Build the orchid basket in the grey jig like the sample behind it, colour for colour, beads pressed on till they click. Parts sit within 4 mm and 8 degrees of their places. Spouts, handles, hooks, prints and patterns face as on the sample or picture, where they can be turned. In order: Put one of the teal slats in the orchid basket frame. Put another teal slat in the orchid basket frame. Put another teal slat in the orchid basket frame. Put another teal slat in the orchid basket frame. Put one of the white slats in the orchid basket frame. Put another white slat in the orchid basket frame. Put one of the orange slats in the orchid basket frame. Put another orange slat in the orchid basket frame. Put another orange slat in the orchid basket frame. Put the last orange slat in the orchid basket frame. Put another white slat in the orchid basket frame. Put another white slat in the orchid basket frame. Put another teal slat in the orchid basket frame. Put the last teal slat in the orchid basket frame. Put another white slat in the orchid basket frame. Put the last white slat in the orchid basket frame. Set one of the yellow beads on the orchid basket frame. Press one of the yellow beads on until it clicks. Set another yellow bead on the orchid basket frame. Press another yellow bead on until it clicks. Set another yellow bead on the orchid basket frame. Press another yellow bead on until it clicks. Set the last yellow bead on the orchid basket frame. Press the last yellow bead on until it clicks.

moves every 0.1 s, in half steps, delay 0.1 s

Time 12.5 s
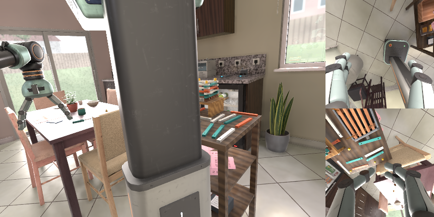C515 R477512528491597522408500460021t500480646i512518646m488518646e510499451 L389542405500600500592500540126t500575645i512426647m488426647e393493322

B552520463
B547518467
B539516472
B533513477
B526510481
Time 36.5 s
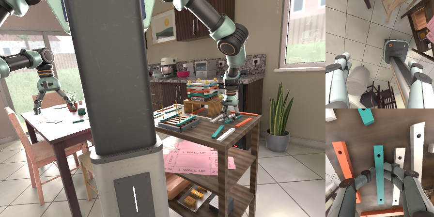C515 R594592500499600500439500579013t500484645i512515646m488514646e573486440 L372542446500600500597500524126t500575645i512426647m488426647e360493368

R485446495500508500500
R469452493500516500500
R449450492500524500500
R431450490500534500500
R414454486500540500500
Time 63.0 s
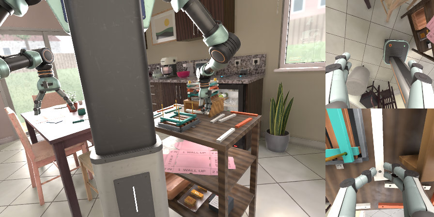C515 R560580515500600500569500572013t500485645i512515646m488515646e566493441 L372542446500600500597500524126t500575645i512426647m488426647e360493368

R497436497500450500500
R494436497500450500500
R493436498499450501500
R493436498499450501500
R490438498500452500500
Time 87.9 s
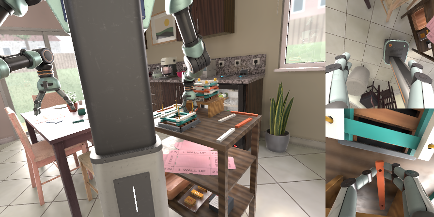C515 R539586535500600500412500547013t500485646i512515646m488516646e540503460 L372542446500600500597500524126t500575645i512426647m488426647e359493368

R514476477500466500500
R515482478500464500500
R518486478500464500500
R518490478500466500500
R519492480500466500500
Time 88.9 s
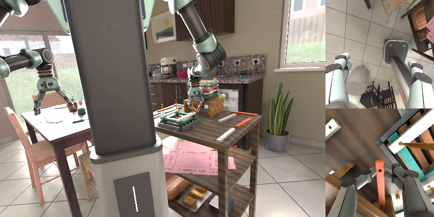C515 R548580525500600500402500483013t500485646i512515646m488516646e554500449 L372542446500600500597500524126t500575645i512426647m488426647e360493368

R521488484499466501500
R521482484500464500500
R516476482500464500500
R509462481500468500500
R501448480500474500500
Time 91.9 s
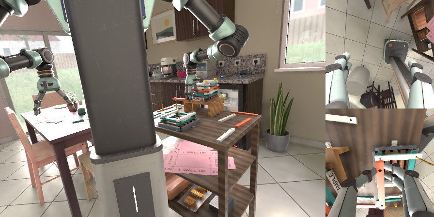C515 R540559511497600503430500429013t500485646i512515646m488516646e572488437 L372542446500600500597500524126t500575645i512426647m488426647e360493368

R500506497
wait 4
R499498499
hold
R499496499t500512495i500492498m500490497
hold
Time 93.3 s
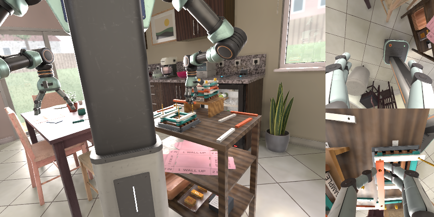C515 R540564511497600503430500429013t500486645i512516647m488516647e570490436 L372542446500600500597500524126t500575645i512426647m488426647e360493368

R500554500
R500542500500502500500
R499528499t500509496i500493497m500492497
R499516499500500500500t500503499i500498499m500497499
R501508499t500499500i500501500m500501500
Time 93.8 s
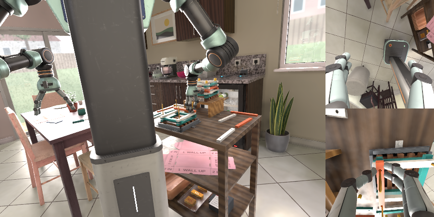C515 R539576511497600503429500429013t500485645i512516647m488516647e561498435 L372542446500600500597500524126t500575645i512426647m488426647e360493368

Rt500498500i500502500m500502500
Rt500497500i500503500m500503500
Rt500496500i500505500m500504500
Rt500494500i500506500m500504500
Ri500506500
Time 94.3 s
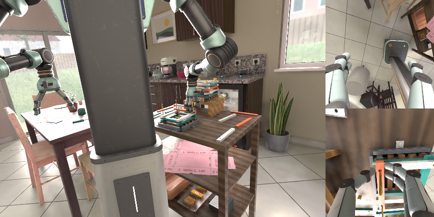C515 R540576511497600503429500429022t500481646i512519646m488520647e560498435 L372542446500600500597500524126t500575645i512426647m488426647e360493368

hold
R499496499t500499500i500504501
R499476499
R503456494i500499500
R517454480i500497500
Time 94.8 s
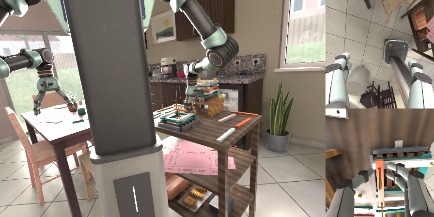C515 R540573511498600503429500429029t500477646i512525647m488522647e561497435 L372542446500600500597500524126t500575645i512426647m488426647e360493368

R529462463
R533482456500504500500
R532500458499512501500t500503500i500496500m500497500
R529508460499520501500t500504499i500497499m500496499
R530512462500528500500t500502500i500497500m500497500
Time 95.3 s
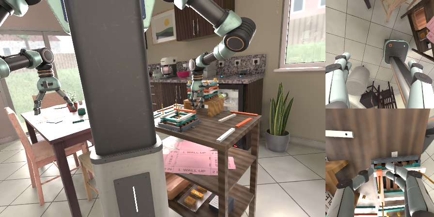C515 R547568501498600502425500434025t500479646i512521647m488521647e576483431 L372542446500600500597500524126t500575645i512426647m488426647e360493368

R535516458500538500500t500501500m500499500
R541520452497546500500i500499500
R550522454497548500500
R556522457499548501500
R563520465499550501500
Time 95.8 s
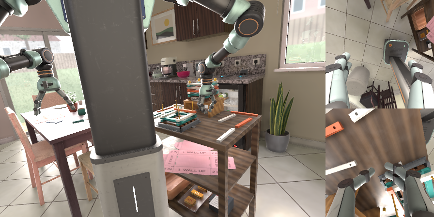C515 R559573490498600502405499468022t500480646i512519647m488519647e584471429 L372542446500600500597500524126t500575645i512426647m488426647e360493368

R565516473499550499500
R569514481499550499500
R568514489497548500500
R570512496497548500500
R571508501500548500500
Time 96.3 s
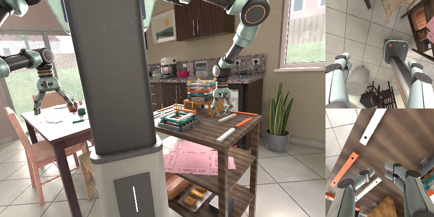C515 R577578484499600501401499514021t500480646i512519647m488519647e589461431 L372542446500600500597500524126t500575645i512426647m488426647e359493368

R572508505500550500500
R570508506499548499500
R570506509499548499500
R568506509499548499500
R562508509500542497500
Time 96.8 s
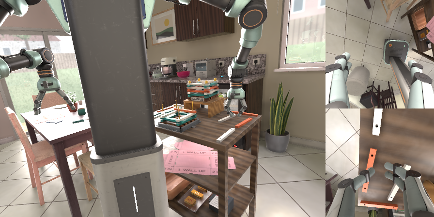C515 R597581486499600500418499558021t500480646i512519647m488519647e588463433 L372542446500600500597500524126t500575645i512426647m488426647e359493368

R552508507500534497500
R539506505499526499500
R527504503500518500500
R513502502501510499500
hold
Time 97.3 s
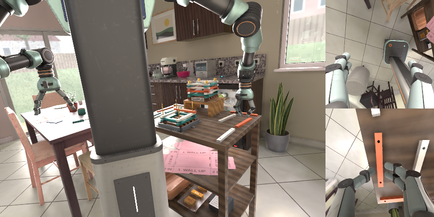C515 R609583488500600500436500577021t500480646i512519647m488519647e585470435 L372542446500600500597500524126t500575645i512426647m488426647e359493368

R499498499
hold
R499500499
R499514499
R499530499
R499534499500498500500
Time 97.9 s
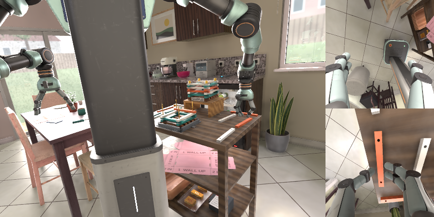C515 R609584488500600500437500577021t500480646i512519647m488519647e584472435 L372542446500600500597500524126t500575645i512426647m488426647e360493368

R500530500
R500522500
R497516500t500504500i500496500m500495500
R499510499t500505500i500495500
R499504499t500505500i500495500m500494500
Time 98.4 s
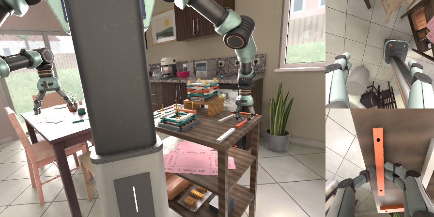C515 R609592488500600500436500577020t500481646i512518647m488518647e578481437 L372542446500600500597500524126t500575645i512426647m488426647e360493368

Rt500501500i500498500m500499500
R499500499t500505498i500497499m500496498
Rt500509496i500494497m500493497
Rt500513494i500491496m500490496
R500496500t500512495
R500480500
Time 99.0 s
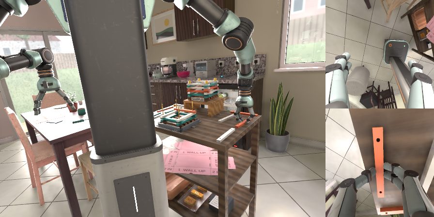C515 R609593488500600500436500577013t500484645i512515646m488515647e577482437 L372542446500600500597500524126t500575645i512426647m488426647e360493368

R497462500500498500500
R484456506500488500500
R467456514500480500500
R446452524500472500500
R430446533500464500500
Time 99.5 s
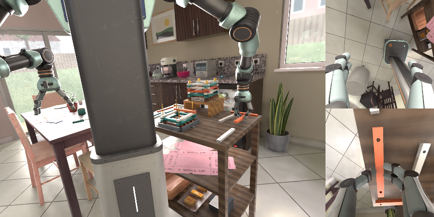C515 R605585490501600500430500571013t500485645i512515646m488515647e583473435 L372542446500600500597500524126t500575645i512426647m488426647e360493368

R423446537499460501500
R420448540499458501500
R420450537501460501500
R415450534501458501500
R411452527499458501500
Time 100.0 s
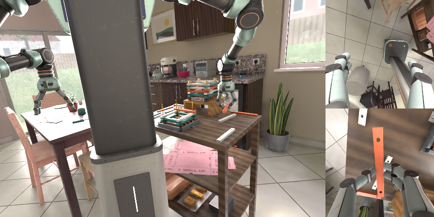C515 R585571500500600500409500541013t500485645i512515646m488515647e588462439 L372542446500600500597500524126t500575645i512426647m488426647e360493368

R407454522499458501500
R406458515500460500500
R403460510501460501500
R405464503501460501500
R400466497500458500500
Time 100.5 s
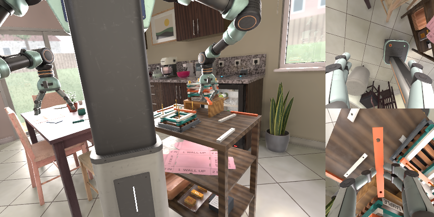C515 R560559506500600500400500503013t500485645i512515646m488515647e587464440 L372542446500600500597500524126t500575645i512426647m488426647e360493368

R400468491500458500500
R400470488500458500500
R400476485500460500500
R397478482499460501500
R402484481499460501500
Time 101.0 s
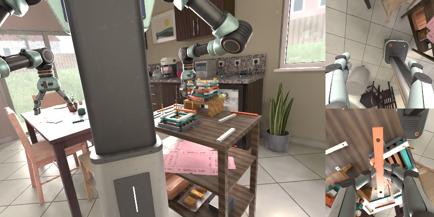C515 R533551504500600500407500464013t500485645i512515646m488515647e572488435 L372542446500600500597500524126t500575645i512426647m488426647e360493368

R405494481500460500500
R412510483500462500500
R424524485500468500500
R452532489500476500500
R479532495500484500500
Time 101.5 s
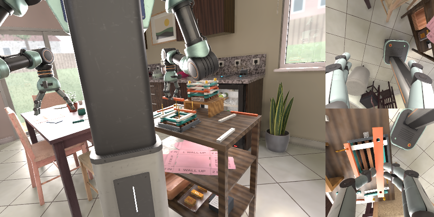C515 R508552500500600500425500434013t500485645i512515646m488515647e536509427 L372542446500600500597500524126t500575645i512426647m488426647e360493368

R496522498
hold
hold
hold
R500498497
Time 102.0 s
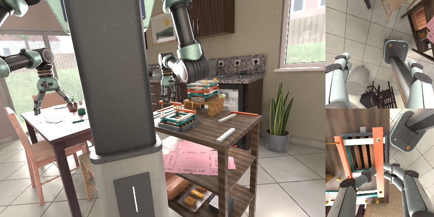C515 R506557499500600500429500429013t500485645i512515646m488515647e530511425 L372542446500600500597500524126t500575645i512426647m488426647e360493368

R500502497501498501500
R502506496
R502508496501498501500
R501508499
R501510499
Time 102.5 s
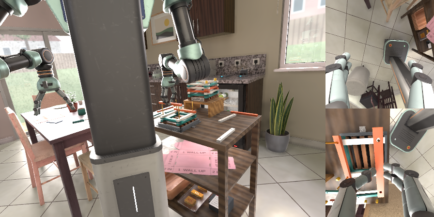C515 R505558499499600500430500428013t500485645i512515646m488515647e530511423 L372542446500600500597500524126t500575645i512426647m488426647e360493368

R501510499
hold
hold
hold
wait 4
R501524501
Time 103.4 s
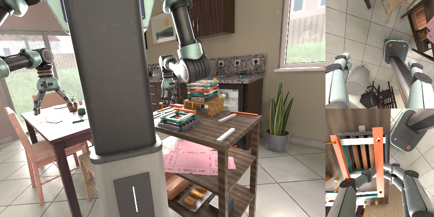C515 R506560499499600501430500428013t500485645i512515646m488515647e530510423 L372542446500600500597500524126t500575645i512426647m488426647e360493368

R501548501
R501558499
R501556499
R501542499
R500530500501500499500t500508497i500493498m500493498
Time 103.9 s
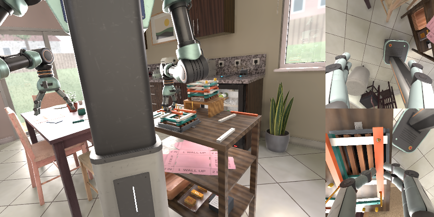C515 R506572499499600500430499428013t500485645i512515646m488515647e528511422 L372542446500600500597500524126t500575645i512426647m488426647e360493368

R500516500t500503499i500498499m500497499
R501508499t500499500i500501500m500501500
Rt500498500i500502500m500502500
Rt500497500i500503500m500503500
Rt500496500i500504500m500504500
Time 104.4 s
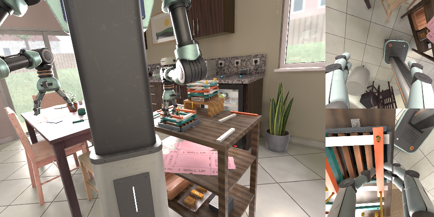C515 R506576499500600501430500428017t500483645i512517647m488516647e527511422 L372542446500600500597500524126t500575645i512426647m488426647e360493368

Rt500496500m500505500
Rt500497500i500503500
R500496497
R500474497t500499500
R503448500m500499500
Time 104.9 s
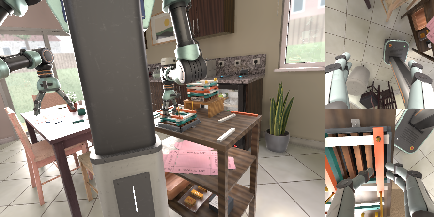C515 R506576499500600501430500428026t500478645i512521647m488521647e527511422 L372542446500600500597500524126t500575645i512426647m488426647e360493368

R524426505t500504499i500497499m500496499
R548418511t500502500i500497500m500497500
R573430518500502500500t500503499i500497499m500497499
R594450523t500500501i500499500m500499500
R604470525
